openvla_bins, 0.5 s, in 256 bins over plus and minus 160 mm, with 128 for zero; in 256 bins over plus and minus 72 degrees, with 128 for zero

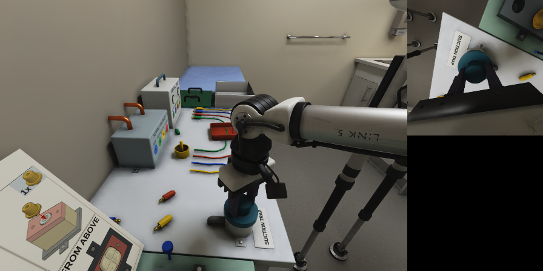R 88 159 425, 1 85 52, -85 28 -45, 42. Camera 438, -1 -85 -52

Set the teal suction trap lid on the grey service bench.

127 108 116 128 129 128 71
